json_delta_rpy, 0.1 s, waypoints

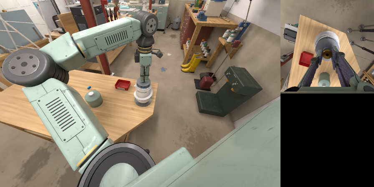R 589 -243 213, 0 0 -100, -94 34 0, 25. Base. Camera 226 -36 547, 59 -30 -75, -45 -89 0

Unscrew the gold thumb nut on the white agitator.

{"arm": {"position": {"x": -0.1, "y": -0.2, "z": 1.9}, "rotation": {"roll": 0.0, "pitch": 0.0, "yaw": 39.9}, "grip": 0.12}, "base": {"forward": 0.2, "left": 0.0, "turn_left": 0.0}}
